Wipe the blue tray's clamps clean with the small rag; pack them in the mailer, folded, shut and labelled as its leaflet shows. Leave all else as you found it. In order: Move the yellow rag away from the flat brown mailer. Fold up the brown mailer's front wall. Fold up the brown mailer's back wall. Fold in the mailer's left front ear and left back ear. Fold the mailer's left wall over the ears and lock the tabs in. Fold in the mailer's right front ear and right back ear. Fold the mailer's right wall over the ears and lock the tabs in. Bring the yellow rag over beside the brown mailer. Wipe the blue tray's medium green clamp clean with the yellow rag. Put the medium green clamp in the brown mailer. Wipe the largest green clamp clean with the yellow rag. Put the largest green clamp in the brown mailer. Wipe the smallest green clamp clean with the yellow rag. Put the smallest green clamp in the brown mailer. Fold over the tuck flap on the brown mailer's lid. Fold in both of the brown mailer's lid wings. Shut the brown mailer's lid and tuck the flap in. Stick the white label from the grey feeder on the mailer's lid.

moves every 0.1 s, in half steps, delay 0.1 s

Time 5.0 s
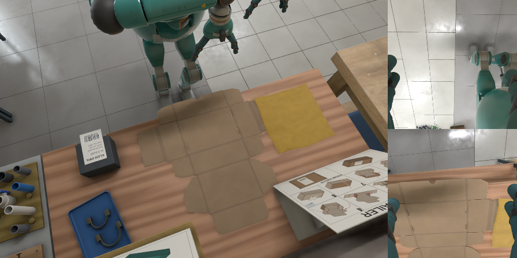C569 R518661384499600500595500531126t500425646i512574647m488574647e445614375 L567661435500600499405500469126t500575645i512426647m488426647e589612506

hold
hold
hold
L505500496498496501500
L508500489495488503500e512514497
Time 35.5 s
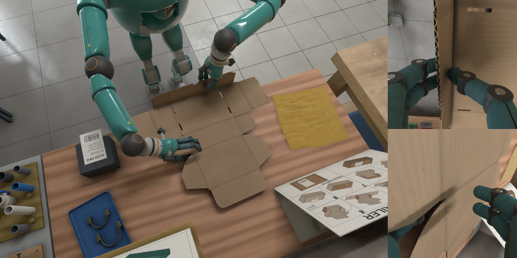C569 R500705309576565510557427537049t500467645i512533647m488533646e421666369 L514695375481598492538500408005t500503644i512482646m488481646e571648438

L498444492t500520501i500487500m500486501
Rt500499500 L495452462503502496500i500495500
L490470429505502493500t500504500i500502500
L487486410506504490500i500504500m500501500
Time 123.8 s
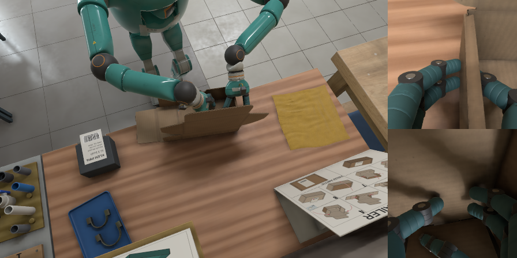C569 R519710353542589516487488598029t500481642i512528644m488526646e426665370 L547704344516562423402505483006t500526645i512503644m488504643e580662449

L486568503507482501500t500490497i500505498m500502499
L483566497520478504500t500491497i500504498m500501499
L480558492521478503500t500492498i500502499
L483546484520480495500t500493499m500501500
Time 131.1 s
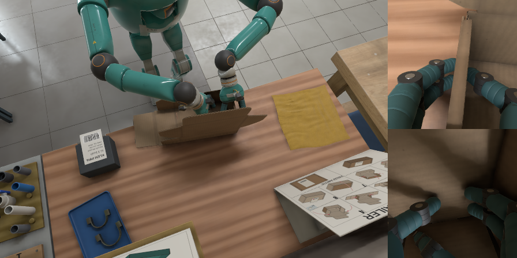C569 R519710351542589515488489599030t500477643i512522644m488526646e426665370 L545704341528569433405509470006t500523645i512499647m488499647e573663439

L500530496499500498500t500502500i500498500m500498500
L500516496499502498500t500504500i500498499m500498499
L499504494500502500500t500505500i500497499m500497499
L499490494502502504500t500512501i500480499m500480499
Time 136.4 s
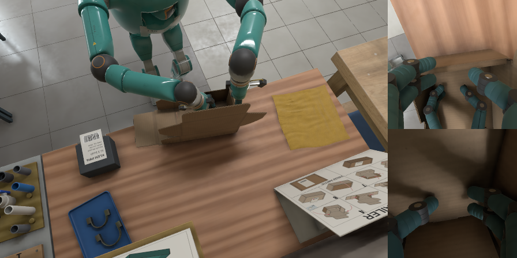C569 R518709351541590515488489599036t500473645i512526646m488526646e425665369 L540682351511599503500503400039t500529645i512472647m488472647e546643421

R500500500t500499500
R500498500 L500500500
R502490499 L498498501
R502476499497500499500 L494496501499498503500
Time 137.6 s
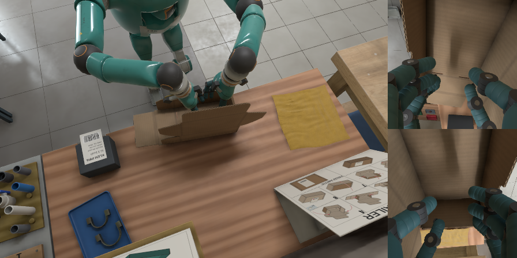C569 R505685345537592507481500598038t500472645i512527646m488527646e418651368 L517681348470595495533505406040t500529645i512472647m488472647e548648421

R408502503497490508500 L490502498500496504500
R401506506497490508500
R398508510499490507500
R398508510500488509500 L500500500
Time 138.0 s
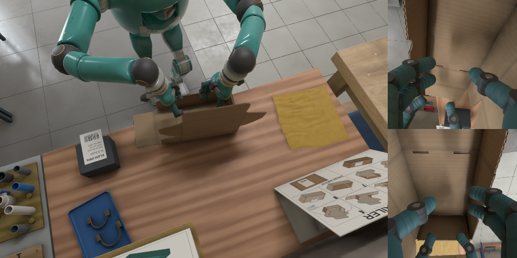C569 R485685346532595507474501597038t500472645i512527646m488527646e402651367 L515681348467594494535506407040t500529645i512472647m488472647e548649421

R402508508500488509500
R410506508499490507500
R431506505498492505500
R453504503500494504500
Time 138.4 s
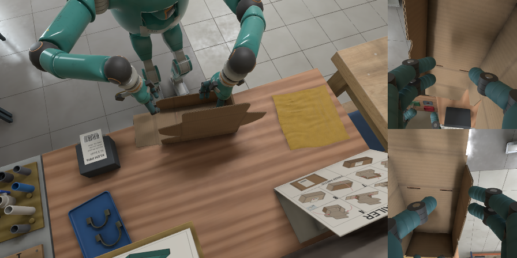C569 R464686349526596509466501594038t500472645i512527646m488527646e384651369 L515681348467594494535506407040t500529645i512472647m488472647e548649421

R475502503
hold
hold
hold
hold
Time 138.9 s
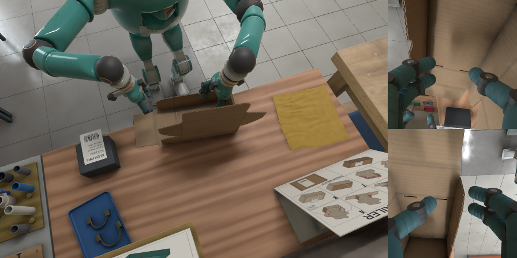C569 R459687349524597509465500593038t500472645i512527646m488527646e379651371 L515681348467594494535506407040t500529645i512472647m488472647e548649421

hold
L498498501
L497496504
hold
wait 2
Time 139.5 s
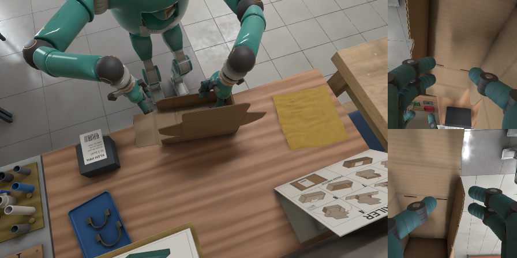C569 R460687349524597509465500594038t500472645i512527646m488527646e379651371 L514680349467594494535506407040t500529645i512472647m488472647e549649421

B500502499
B501506494
B502514488
B502521482
R503500501 B503527477
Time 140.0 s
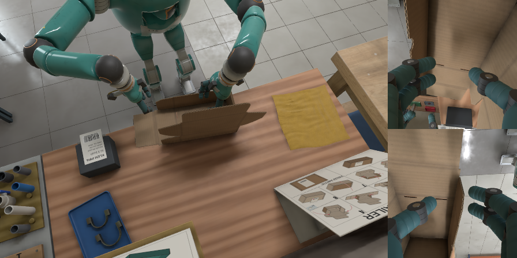C569 R459687349525596509466500594038t500472645i512527646m488527646e380651373 L514680348467594494533506406040t500529645i512472647m488472647e550649420

B504530473
B504531472
L499502498 B504531473
B504528475
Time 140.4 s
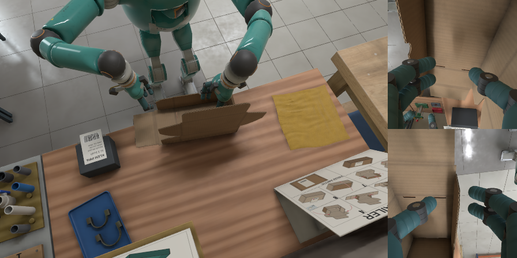C569 R461687353525597507474500596038t500472645i512527646m488527646e383651382 L515680347467594497526506404040t500529645i512472647m488472647e556649416

B503523479
B502517484
B501510491
hold
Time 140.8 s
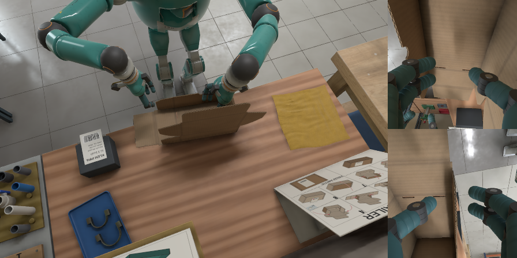C569 R462687355526597505480500598038t500472645i512527646m488527646e386651389 L516681345466594499520506402040t500529645i512472647m488472647e561649412

hold
hold
hold
hold
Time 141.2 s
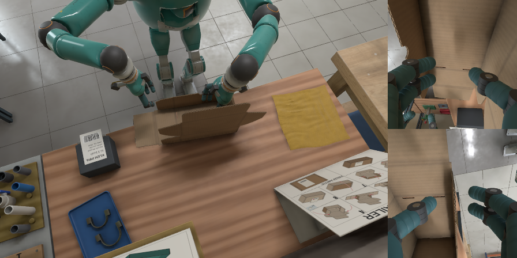C569 R462687355526597505481500598038t500472645i512527646m488527646e386651390 L515681345467594499519506402040t500529645i512472647m488472647e562649411

hold
hold
R504518498t500498500i500502500m500502500 L500520500
R508536498 L500542500
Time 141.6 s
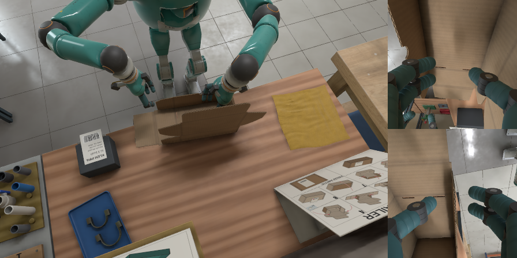C569 R462687355526596505481500598038t500472645i512527646m488527646e386651390 L515681345466594499519506402040t500529645i512472647m488472647e562649411

R511548499 L499556498
R511552499 L499558498
R510554497 L499560498
R510552497500502500500 L499560498
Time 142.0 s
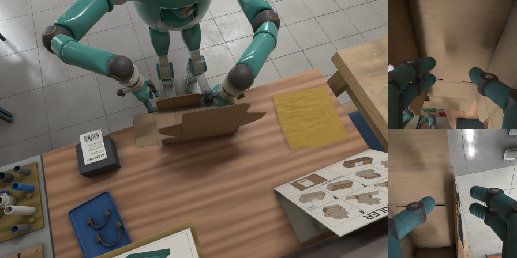C569 R464698355526597505480500598041t500470645i512529646m488529646e387655389 L515693345467594499519506402040t500529645i512472647m488472647e564655412

R510546497 L500554500
R508536498 L500546500502500499500
R504520500 L500536500
L500530500
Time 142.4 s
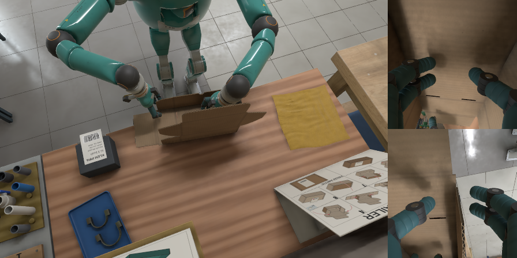C569 R466707354526597505481500598041t500470645i512529646m488529646e387659389 L515704345467594500519507402040t500529645i512472647m488472647e565662412

L500524500
L500520500
L500518500
Lt500501501
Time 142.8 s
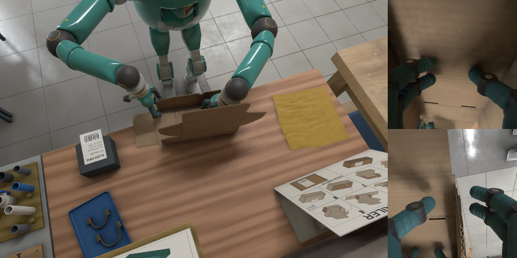C569 R466707355526597505481500598041t500470645i512529646m488529646e387660389 L515707345467594499519506402040t500528645i512472646m488472647e565664412

hold
Lt500502501
hold
hold
R500500496 Li500501501
Lt500503502
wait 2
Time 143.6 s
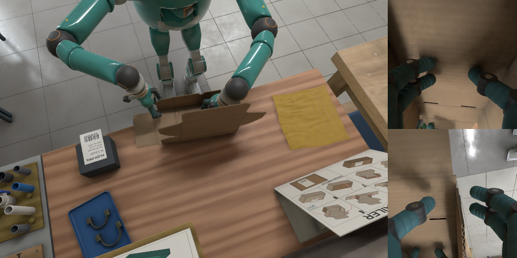C569 R466707354526597505481500598041t500470645i512529646m488529646e388660389 L515707344467594499519506402039t500528645i512472647m488472647e565664412

hold
L501520502503502501500t500504501
L501522502
L500526500
L500528500t500504501
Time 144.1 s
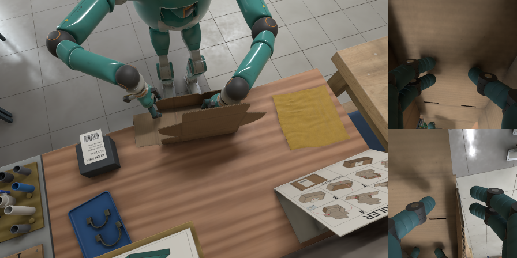C569 R466706354526597505481500598041t500470645i512529646m488529646e388660389 L515707344466594499519506402039t500528645i512472647m488472647e565664412

Lt500505501
Li500501501
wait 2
R505504478 L500530500t500505501i500501501
R510508457
R517506443
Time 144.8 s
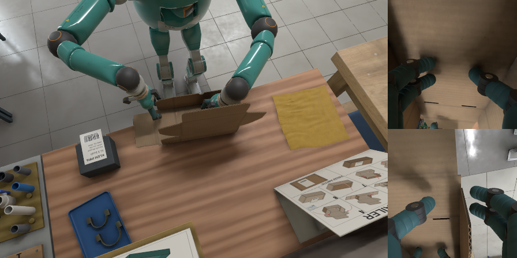C569 R467707351526596505481500598041t500470645i512529646m488529646e389660388 L515707345466594499519506402040t500529645i512472646m488472647e565664412

R524504439501498502500 Li500501501
R538504446504498500500 Lt500505502
R551506455511498499500
R560506473511498499500m500497500
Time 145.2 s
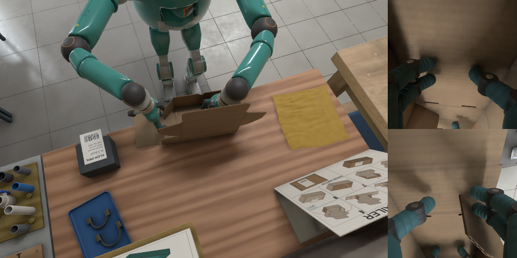C569 R473707340526596509480497598043t500470645i512529646m488532647e400661384 L515707345466594499519506402040t500529645i512472646m488472647e565664412

R566506490511498499500m500496500
R564506509509498500500m500496500 Lt500506502
R555504522507498501500m500496500
R536502523
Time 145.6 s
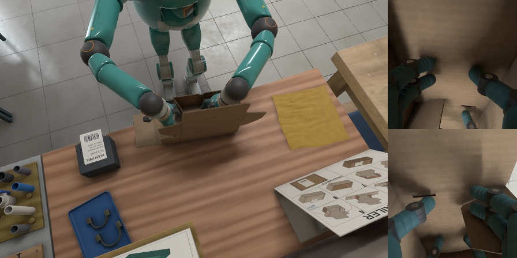C569 R487708340526595517478489597041t500470645i512529646m488528647e417662381 L515707345466594499519506402040t500529645i512472646m488472647e565664412

R513500514499500498500m500499500
R480498492493502495500m500501500
R447496473488506493500
R423496471485508487500m500503500
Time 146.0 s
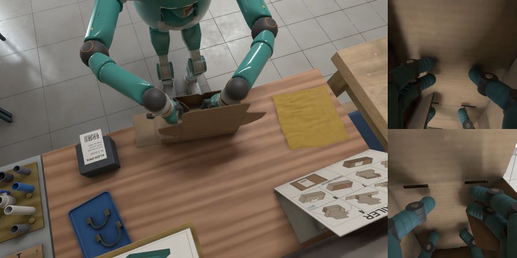C569 R486707341528595514478492597040t500470645i512529646m488526647e416662381 L515707345466594499519506402040t500529645i512472646m488472647e565664412

R414498475485506483500 Lt500507502
R417494462480508485500
R430490443473512491500
R459492429474510493500
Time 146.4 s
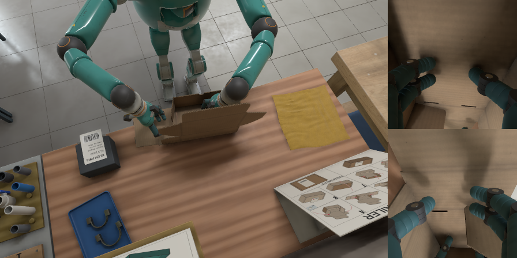C569 R469706334538593497485509598041t500470645i512529646m488529647e396663385 L515707345466594499519506402040t500529645i512472646m488472647e565664412

R490498425479508494500
R520502441488506497500
R541502465491504500500
R544502490
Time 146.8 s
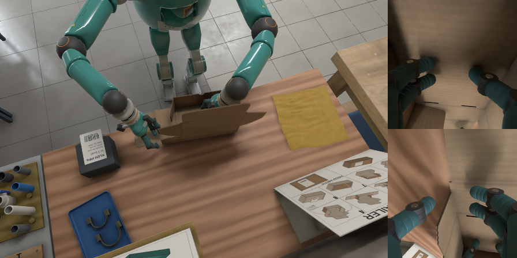C569 R470705320540590482491524597041t500470645i512529646m488529647e397663385 L515707345466594499519506402040t500529645i512472646m488472647e565664412

R540504505 Lt500507502
R525502506
hold
L500530500t500508502
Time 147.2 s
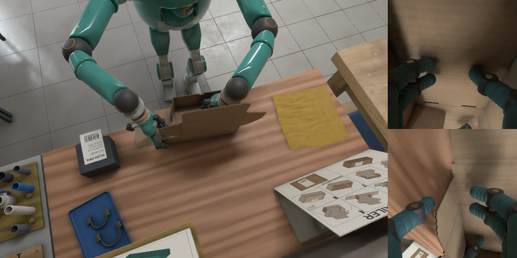C569 R475704321540590481491524597041t500470645i512529646m488529647e400663384 L515707345466594499519506402040t500529645i512472646m488472647e565664412

Li500500502
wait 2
R500506496 Li500500501
hold
Lt500507502i500499501
hold
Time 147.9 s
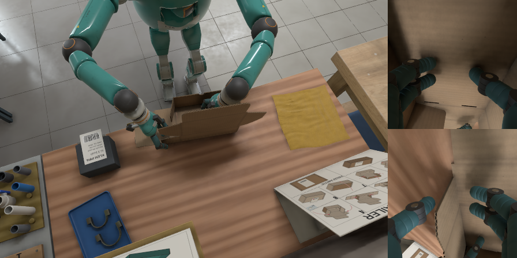C569 R475705321540590481491524597041t500470645i512529646m488529647e400663384 L515707345466594499519506402040t500529646i512473647m488472647e565664412

hold
R500504518503500501500
R501504538504498503500
R502502550504498503500e471492510 Li500499501
R507502556504500505500e478486506 Lt500507501
